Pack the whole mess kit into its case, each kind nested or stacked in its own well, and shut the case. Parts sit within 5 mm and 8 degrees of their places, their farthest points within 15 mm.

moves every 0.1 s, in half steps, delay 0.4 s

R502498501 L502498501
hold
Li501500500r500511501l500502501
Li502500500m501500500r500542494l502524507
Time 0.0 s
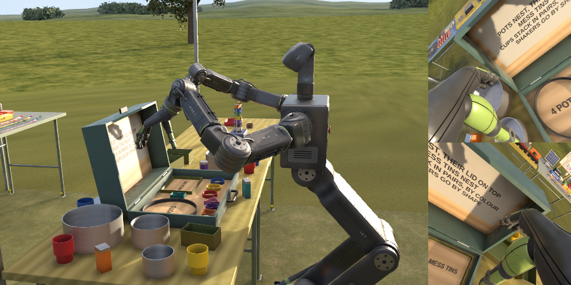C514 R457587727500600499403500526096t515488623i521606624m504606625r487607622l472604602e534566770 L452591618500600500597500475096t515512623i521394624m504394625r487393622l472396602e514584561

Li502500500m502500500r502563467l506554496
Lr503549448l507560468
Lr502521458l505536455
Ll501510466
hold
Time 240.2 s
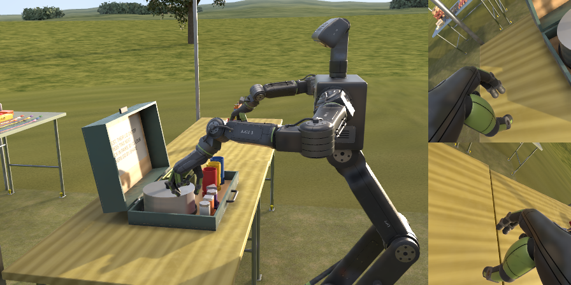C514 R527617790500600501424500564071t515504624i524589626m506590626r490540566l479540559e616563795 L481617570500600499600500506039t515480624i523426625m506426625r490460566l479461560e572567533

B515487557
B512490545
B507494528
B503497511
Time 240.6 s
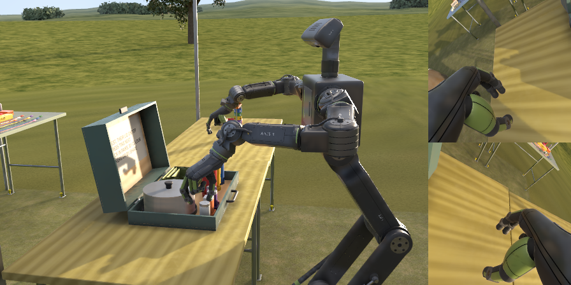C514 R496618778501600501413500549071t515504624i524589626m506590626r490540566l479540559e583563799 L492617554501600499597499524039t515480624i523426625m506426625r490460566l479461560e590567534

hold
hold
hold
hold
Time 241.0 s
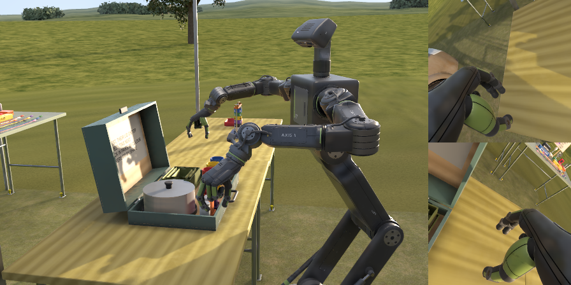C514 R480618768501600501408500538071t515504624i524589626m506590626r490540566l479540559e568563799 L502617544501600499594499535039t515480624i523426625m506426625r490460566l479461560e600567535

hold
hold
hold
R502496499
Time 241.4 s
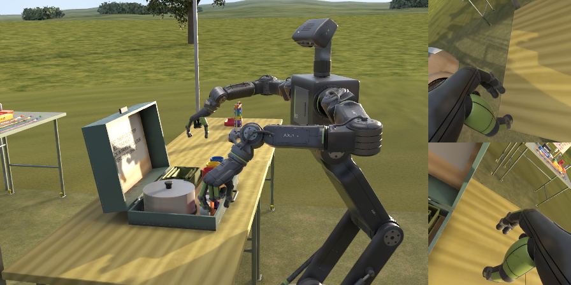C514 R480617768500600501408500539071t515504624i524589626m506590626r490540566l479540559e568563799 L502617544501600500594500535039t515480624i523426625m506426625r490460566l479461560e599567535

R502484499
R502468499
R499444498
R496424495498500501500
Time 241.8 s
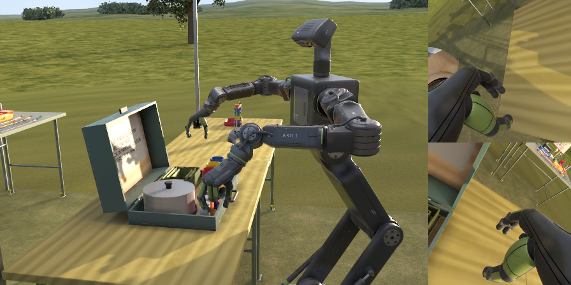C514 R480617768500600501408500539071t515504624i524589626m506590626r490540566l479540559e568563799 L502617544501600499594499535039t515480624i523426625m506426625r490460566l479461560e599567535

R487408485497500503500
R480402479497500503500t500506500i500495500m500494500
R470404467495500504500t500512500i500489500m500488500
R463410458491500507500t500512500i500489500m500488500
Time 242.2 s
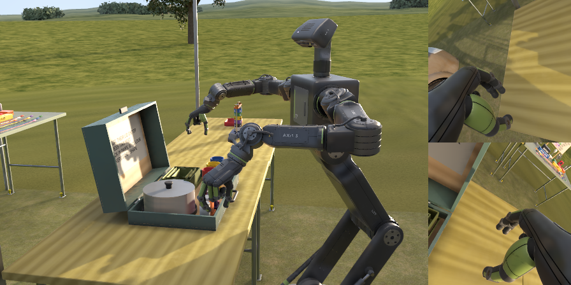C514 R480609767500600501408500539071t515504624i524589626m506590626r490540566l479540559e567562799 L502617544501600499594500535039t515480624i523426625m506426625r490460566l479461560e599567535

R454418448490500507500t500511500i500489500m500488500
R449430444490500507500t500510500i500488500m500488500
R443444437488498510500t500509500i500494500m500494500e430490457
R438452432489500511500t500503500i500494500m500495500e436488456
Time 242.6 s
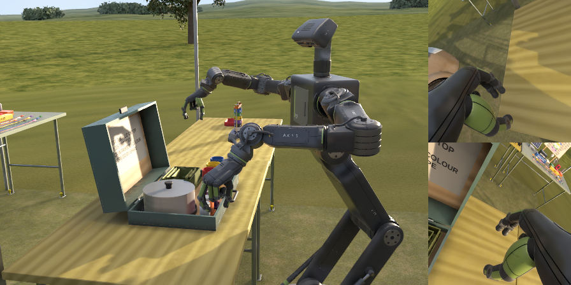C514 R474589761497600497408499539054t515512625i524582626m506581626r490540566l479540559e557562795 L502617544501600499594499535039t515480624i523426625m506426625r490460566l479461560e599567535

R435460429487500512500t500504500
R435466429487500512500t500503499i500496499m500497499
R435468429487500512500t501512497i499493498m500493498r500501498l500500498
R432468428487500512500t500501500i499500500m500500499r500501500l500499500
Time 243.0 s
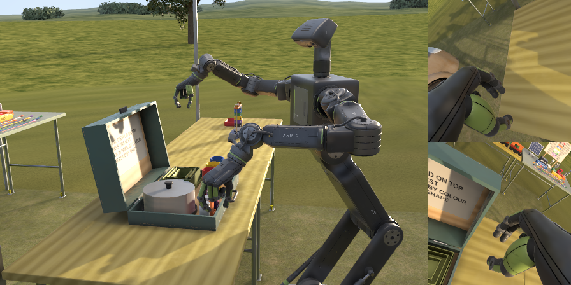C514 R462575748492599488408497538031t515524625i524570626m506569626r490540566l479540559e542560786 L502617544501600499594499535039t515480624i523426625m506426625r490460566l479461560e599567535

R432470428486500510500i500502501m500502501r500500501
R435470429484500511500
R435468431485500513500
R435468429487500512500
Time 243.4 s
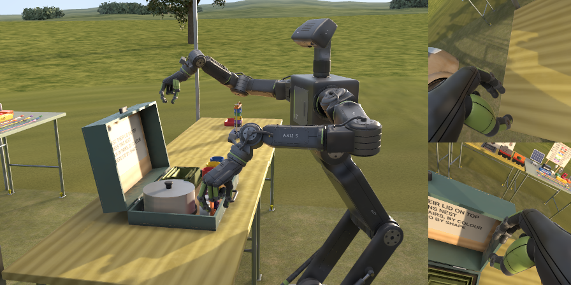C514 R447568732484596479408493539017t516531623i523563624m506563624r490540565l478540558e529559773 L502617544501600499594500535039t515480624i523426625m506426625r490460566l479461560e599567535

R435468429487500512500
R433468430485500513500e467474420
R433470431484500511500
R436474433486500510500
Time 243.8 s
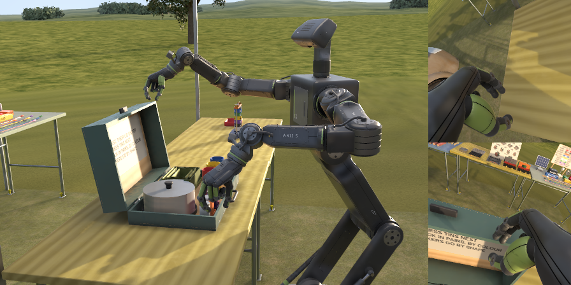C514 R431562717477592469409491539024t515527624i524566626m506567626r490540566l478539559e520557758 L502617544501600500594499535039t515480624i523426625m506426625r490460566l479461560e599567535

R446498440489500511500
R459524456490502509500
R476536480
R491532496 L501496504
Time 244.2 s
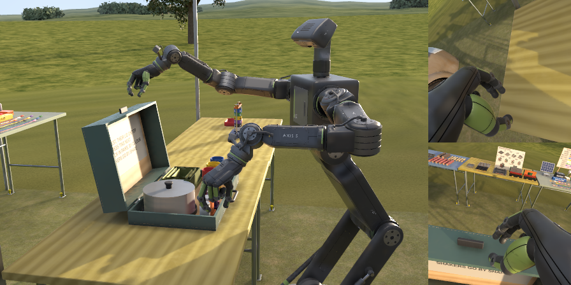C514 R414555698471586458409488540024t515527624i524566626m506567626r490540566l478539559e513551740 L502617544501600500594500535039t515480624i523426625m506426625r490460566l479461560e599567535

R501518504499500502500
hold
hold
R502498501
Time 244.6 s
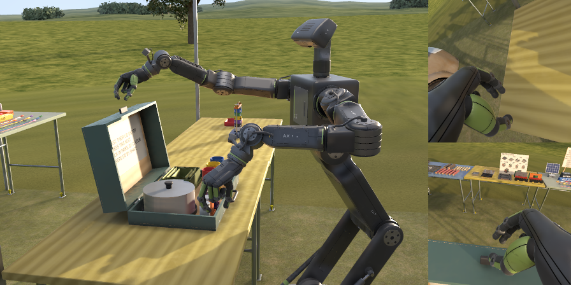C514 R408561692467583455410487541024t515527624i524566626m506567626r490540566l478539559e512553732 L502617544501600500594499535039t515480624i523426625m506426625r490460566l479461560e599567535

hold
hold
hold
hold
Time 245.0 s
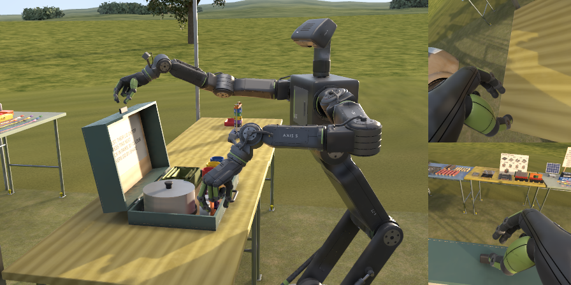C514 R408562692467582454410486541024t515527624i524566626m506567626r490540566l478539559e512554733 L502617544501600500594500535039t515480624i523426625m506426625r490460566l479461560e599567535

R504498505
R506498507
R506498507
R504498505
hold
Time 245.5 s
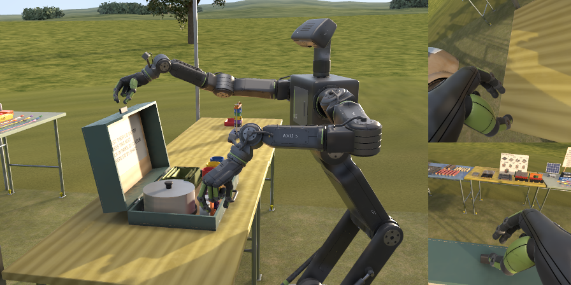C514 R407562692467582454410486541024t515527624i524566626m506567626r490540566l478539559e512554733 L502617544501600500594499535039t515480624i523426625m506426625r490460566l479461560e599567535

hold
R504506501
R504516501
R505524503
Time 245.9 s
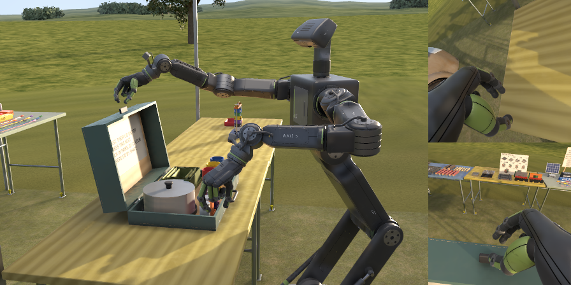C514 R408562692467583454410486541024t515527624i524566626m506567626r490540566l478539559e512554734 L502617544501600500594499535039t515480624i523426625m506426625r490460566l479461560e599567535

R507526502t500505500i500494500m500494500
R507526502
R506518500t500505500i500493500m500494500
R504508501t500504500i500493500m500494500
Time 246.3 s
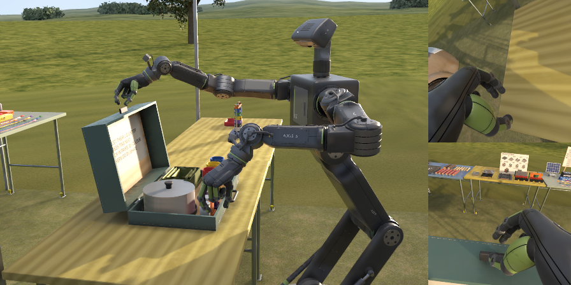C514 R408565692466582454410486541024t515527624i524566626m506567626r490540566l478539559e512556735 L502617544501600500594499535039t515480624i523426625m506426625r490460566l479461560e599567535

Rt500504500i500493499m500494499
R503498503t500504500i500493499m500494499
Rt499500500i500498500m500499500
Rt501510497i498494498m499495498r500500499l501501499
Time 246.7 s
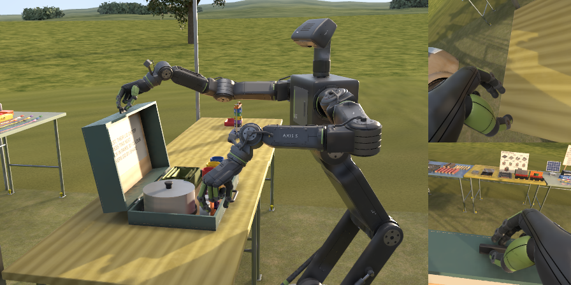C514 R409570692467583455410486541011t515533624i524558626m506559626r490540566l478539559e512560736 L502617544501600500594499535039t515480624i523426625m506426625r490460566l479461560e599567535

Rt502521492i497490496m499490495r500500497l501501498
Rt503528487i497486493m499487492l501500497
Rt503526488r500500497l501500497
Rt503526489i496485494m499486493r500500497
Rr500500497l500500498
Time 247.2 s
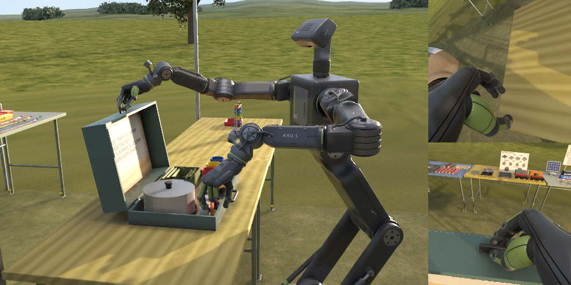C514 R409570692467582454410486541005t515536624i524555626m506556626r490540565l479539558e512560737 L502617544501600500594499535039t515480624i523426625m506426625r490460566l479461560e599567535

Ri496484494r500500497l500500498
R505498505
R517494501501500504500i498484493r500501497l500501498
R536490496502498508500e508514535
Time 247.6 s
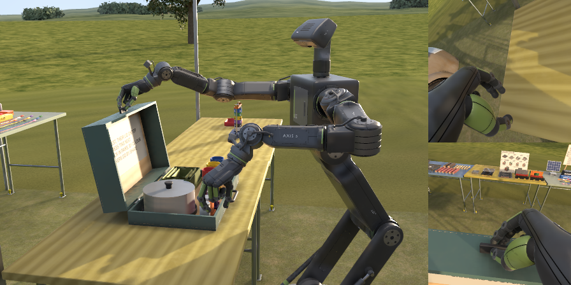C514 R409570692467582454410486541003t515537624i522555626m506555626r490540561l479539555e512560737 L502617544501600500594499535039t515480624i523426625m506426625r490460566l479461560e599567535

R564484491502496516500e515522560
R588482488504496522500m499485492r500501498l500501499e522532571
R601486484505496524500e525532566
R605490483505496526500e527530561
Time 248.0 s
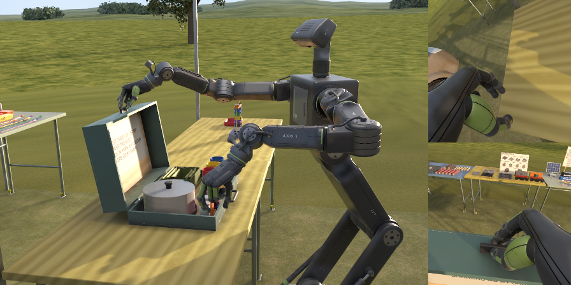C514 R413569691463582455410482540003t515537624i522555626m506556626r490541558l479540552e513561740 L501617544501600500594499535039t515480624i523426625m506426625r490460566l479461560e599567535

R605498481506496528500r499502499l500501499e527528553
R607504481506494528500
R605510481507494525500
R605516481507494525500
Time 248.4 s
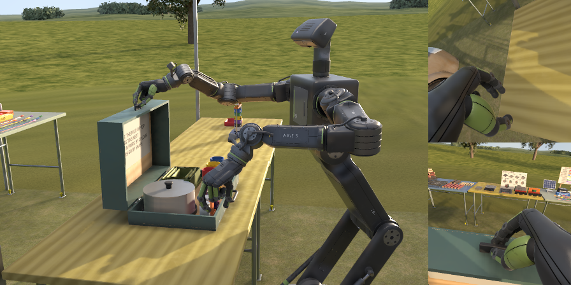C514 R430566687451576457414466538003t516537624i522555626m508555626r490541556l478541551e519568755 L502617544501600500594499535039t515480624i523426625m506426625r490460566l479461560e600566535

R603524482507496525500
R601530482507496525500e518536514
R597536483507496525500e517536508
R595542484508496527500e516540506
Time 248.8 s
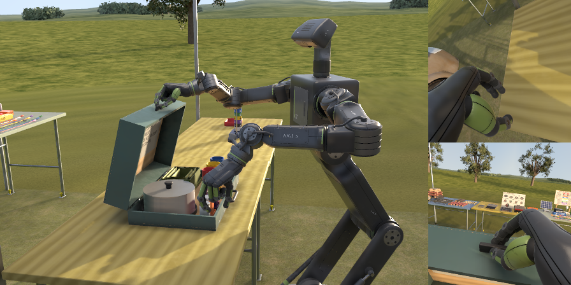C514 R451568683438567459422447533003t516537624i522554626m508555625r490543556l478542551e524575763 L502617544501600500594499535039t515480624i523426625m506426625r490460566l479461560e599567535

R591550485509496526500
R587554486509496525500
R582560488509496525500t501527488i499486494m497487493
R577564487509496526500e524556489
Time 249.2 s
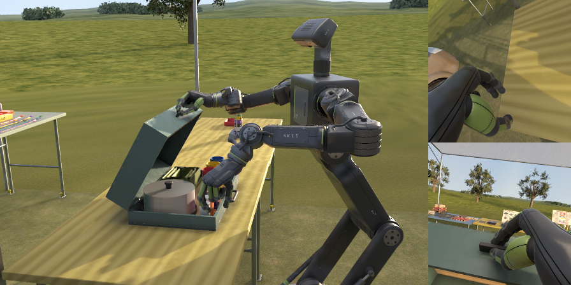C514 R472575678427556461433431527003t516536624i522554625m508554625r490543556l478542551e528583765 L502617544501600500594499535039t515480624i523426625m506426625r490460566l479461560e599567535

R575570487509498526500i498488495e526556489
R572574488509498526500e530554488
R566580490511496524500t501529487i496489495m499489494e532550489
R562584491512496522500e530544489
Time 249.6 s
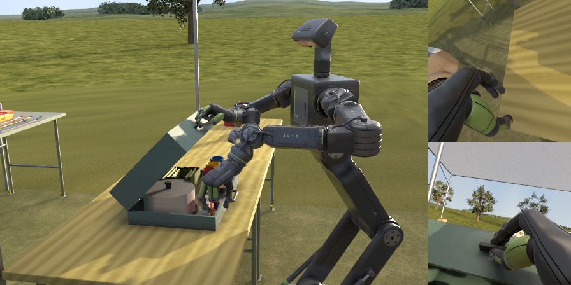C514 R490587675419544462447418520003t516535624i525553625m507553625r490543556l478542551e533595764 L502617544501600500594499535039t515480624i523426625m506426625r490460566l479461560e599567535

R556586493513496517500e528540488
R550588492514496515500e526536489
R546592493516496514500e525534487
R538592496518496512500e523530485
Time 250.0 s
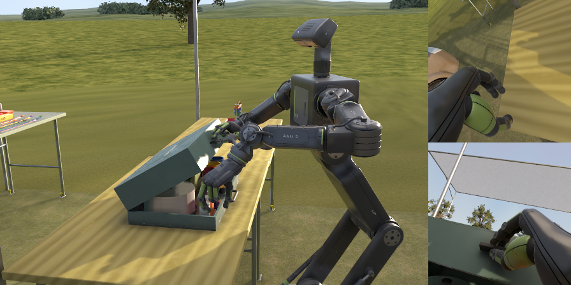C514 R504604671413532462461409512003t516535624i523553625m508553624r490543556l478542551e540606761 L502617544501600500594499535039t515480624i523426625m506426625r490460566l479461560e599567535

R532588497517498508500e520526484
R525580499516498506500e517522485
R517562501514498504500
R511546503511500503500
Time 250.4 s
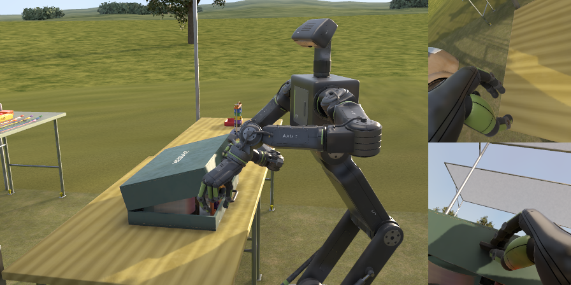C514 R514623669411527463471404501003t516535625i523552625m508552624r490543556l478542551e545614759 L502617544501600500594499535039t515480624i523426625m506426625r490460566l479461560e599567535

R507532504i499491496m498491496
R507524504506500500500t501523491i499493497m498493497
R505514505t500508498i499498499m499498499
Rt500499500i499501500m501501500
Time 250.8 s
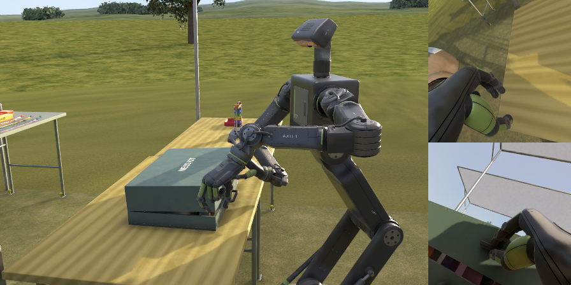C514 R517637669411527464474404492003t516534625i523552625m508552624r490543556l478542551e548618756 L502617544501600500594499535039t515480624i523426625m506426625r490460566l479461560e599567535

Rt500497500i500502500m501503500
Rt500495499i500503499m501504499
Rt500489500i500513500m501513500r500498504l501498504
Rt500493500i500516500m499513501r500499504l500499503
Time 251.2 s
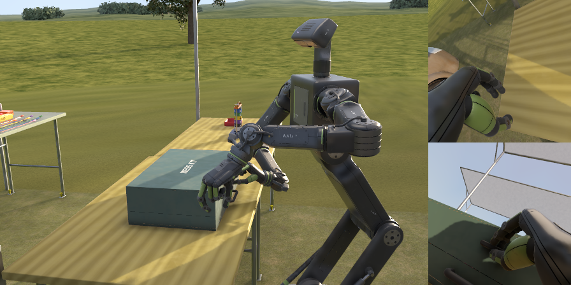C514 R519640669410527464475404490006t516533625i523554625m507554625r490543556l478542551e549619755 L502617544501600500594500535039t515480624i523426625m506426625r490460566l479461560e599567535

Rt500497500i500510500m498508501r500498507l501498505
Ri500502500r500500504l500499503
Rt500501500r500501503l500500503
R499498502m499502501r500500502l500500502
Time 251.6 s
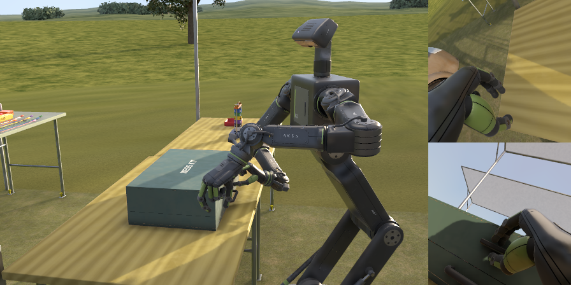C514 R519641669411528465474404489027t515524625i524566625m508566625r490542559l478541553e549619755 L502617544501600500594499535039t515480624i523426625m506426625r490460566l479461560e599567535

Rr500500502
Rl501500501
Rr500499501l501500501
Rr500499501
R506498500m500503501
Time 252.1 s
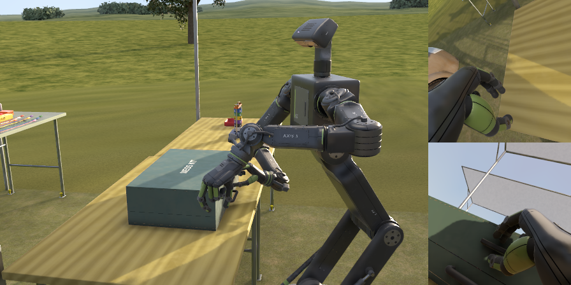C514 R519641669411528465475404489028t516525625i523568625m506567625r490541565l478540558e549619755 L502617544501600500594500535039t515480624i523426625m506426625r490460566l479461560e599567535

R516498500m500503502r500500501l500499501
R528498496
R536498494m500499500
R534498495m500498499e507512488
R528500496t499495500i500506500m500504499
R528498496t499483499i500517500m500517499
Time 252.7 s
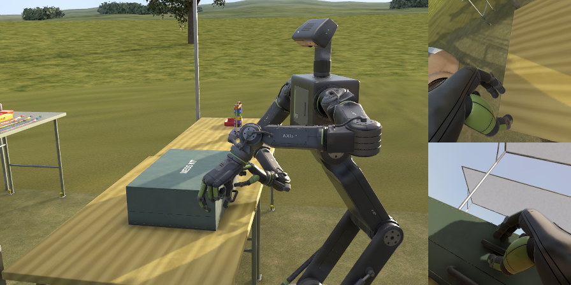C514 R522641668411528465474404489029t516525625i523568625m506570626r490540566l478539559e551620755 L502617544501600500594499535039t515480624i523426625m506426625r490460566l479461560e599567535

R536498494t500480500i500520500m500520500
R554498491e539524491
R567500488e551530490
R561498489
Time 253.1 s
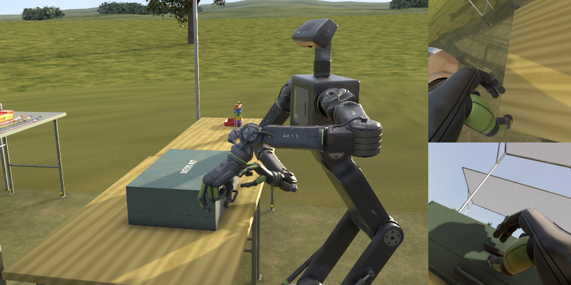C514 R528641667411528465474404489042t515519625i524576625m506575625r490540566l478539560e553622753 L502617544501600500594499535039t515480624i523426625m506426625r490460566l479461560e599567535

R544498494
R522498498
R506500500
hold
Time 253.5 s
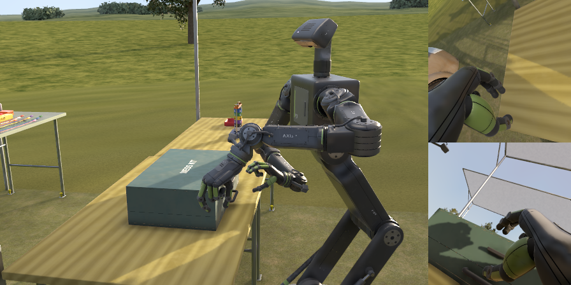C514 R540641664411528465474404489070t515504625i524589625m506589626r490540566l478539560e561628751 L502617544501600500594500535039t515480624i523426625m506426625r490460566l479461560e599567535

hold
hold
hold
hold
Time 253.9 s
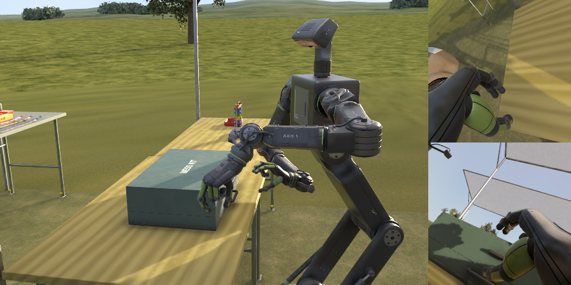C514 R543641663411528465474404489070t515504625i524589625m506589626r490540566l478539560e562628750 L502617544501600500594499535039t515480624i523426625m506426625r490460566l479461560e599567535

R498500501
hold
hold
hold
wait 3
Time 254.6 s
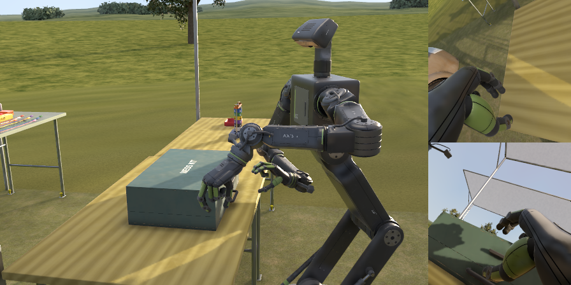C514 R542641663411528465474404489070t515504625i524589625m506589626r490540566l478539560e562628750 L502617544501600500594500535039t515480624i523426625m506426625r490460566l479461560e599567535

hold
hold
hold
hold
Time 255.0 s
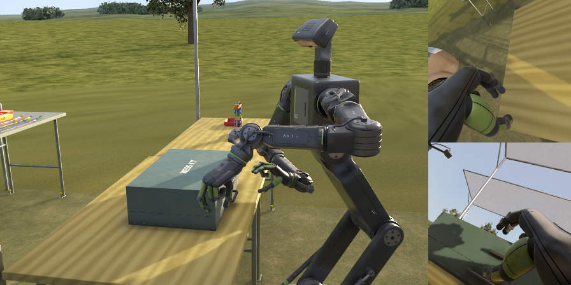C514 R542641663411528465474404489070t515504625i524589625m506589626r490540566l478539560e562628750 L502617544501600500594500535039t515480624i523426625m506426625r490460566l479461560e599567535

hold
hold
hold
hold
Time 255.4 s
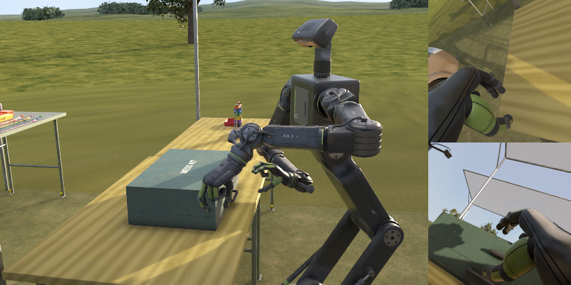C514 R542641663411528465474404489070t515504625i524589625m506589626r490540566l478539560e562628750 L502617544501600500594500535039t515480624i523426625m506426625r490460566l479461560e599567535

done
